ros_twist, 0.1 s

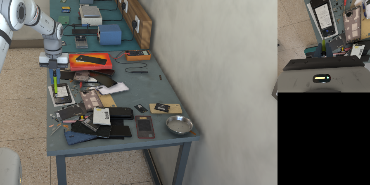R 286 588 120, 0 -2 -100, 99 -14 0, 13. Camera 306 -590 837, 24 80 -55, 97 -23 8

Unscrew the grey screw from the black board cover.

twist: {linear: {x: -0.003, y: -0.004, z: -0.016}, angular: {x: 0.00, y: 0.00, z: 0.00}}
gripper: {position: 0.000}
